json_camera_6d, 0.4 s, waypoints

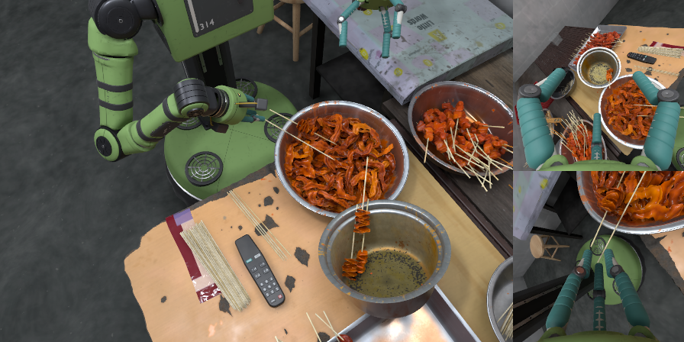R 3 -146 1033, 60 2 80, 37 88 -30, 22. L 220 -229 772, -9 99 -6, -99 -8 13, 102. Camera 1504, -8 -48 -87
{"right": {"position": [0.003, -0.146, 1.033], "rotation": [0.708, -0.481, -0.517, 0.375, 0.877, -0.302], "gripper": 0.022}, "left": {"position": [0.220, -0.229, 0.772], "rotation": [-0.121, -0.067, -0.990, -0.989, -0.078, 0.127], "gripper": 0.102}}

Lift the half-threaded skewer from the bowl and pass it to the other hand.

{"right": {"position": [0.046, -0.151, 1.092], "rotation": [0.718, -0.480, -0.504, 0.377, 0.877, -0.297], "gripper": 0.022}, "left": {"position": [0.220, -0.229, 0.772], "rotation": [-0.122, -0.068, -0.990, -0.989, -0.079, 0.127], "gripper": 0.102}}
